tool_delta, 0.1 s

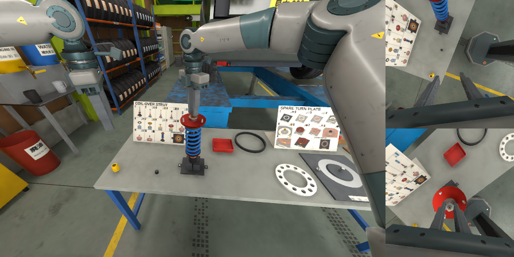R 3 276 506, 1 100 0, 62 0 -78, 23. L -279 234 363, 0 100 0, 44 0 -90, 62. Base. Head 0 36. Camera 662, 0 59 81, 100 0 0

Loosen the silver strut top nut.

R500501500500499432477 L500500500 B500500500
